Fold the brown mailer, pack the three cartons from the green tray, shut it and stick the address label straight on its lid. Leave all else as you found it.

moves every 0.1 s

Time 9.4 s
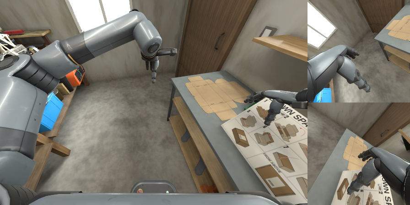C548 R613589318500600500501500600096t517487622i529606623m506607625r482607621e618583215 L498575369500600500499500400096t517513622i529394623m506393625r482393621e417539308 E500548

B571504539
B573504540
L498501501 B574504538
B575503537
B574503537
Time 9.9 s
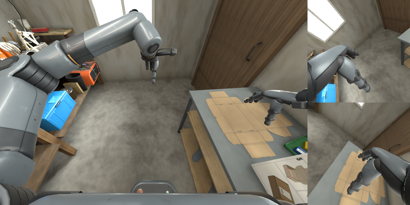C548 R613589318500600500501500600096t517487622i529606623m506607625r482607621e618583214 L498575369500600500499500400096t517513622i529394623m506393625r482393621e417539308 E500548

B574503538
B574504540
B572503538
B570503536
B569503534
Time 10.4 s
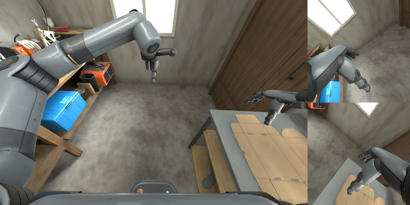C548 R614589318500600499501501600096t517487622i529606623m506607625r482607621e618583214 L498575369500600500499500400096t517513622i529394623m506393625r482393621e417539307 E500548

B567503535
B563503532
B560502530
B557502529
B553502527
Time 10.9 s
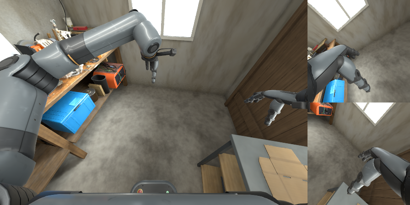C548 R613589318500600499501501600096t517487622i529606623m506607625r482607621e618583214 L498575369500600500499500400096t517513622i529394623m506393625r482393621e417539307 E500548

B548502526
L500499499 B544502522
B539501519
R501499498 L501499498 B534501515
B528501512
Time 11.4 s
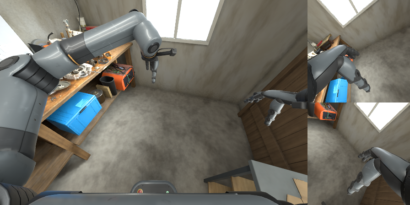C548 R614589318501600499501501600096t517487622i529606623m506607625r482607621e618583214 L499575369500600500499500400096t517513622i529394623m506393625r482393621e418539307 E500548

B523501510
B517501506
B511501504
B506501502
hold
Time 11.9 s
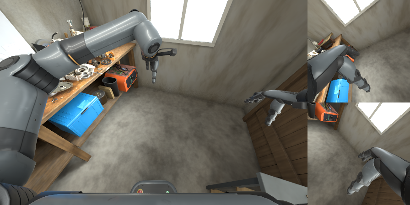C548 R614589318500600499501501600096t517487622i529606623m506607625r482607621e618583214 L499575369500600500499500400096t517513622i529394623m506393625r482393621e418539307 E500548

hold
R499500499
hold
hold
hold
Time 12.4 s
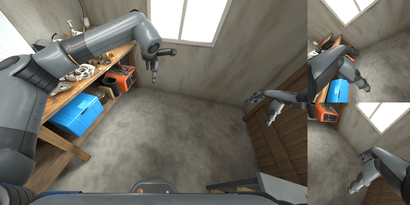C548 R614589318500600500501500600096t517487622i529606623m506607625r482607621e618583214 L499575369500600500499500400096t517513622i529394623m506393625r482393621e418539308 E500548

hold
hold
hold
B500500500
Rm500498500
Rm500481499r501490501
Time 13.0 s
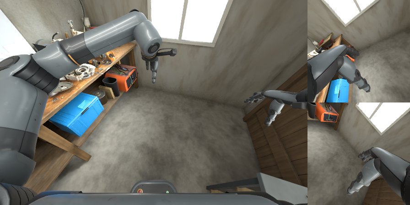C548 R614589318500600500501500600096t517487622i529606623m506605625r482606621e618583214 L499575369500600500499500400096t517513622i529394623m506393625r482393621e418539308 E500548

Rm500456486r504458495
Ri500499500m500446464r505437468
Rm500460458r503450449
Rm500483470r501479455
hold
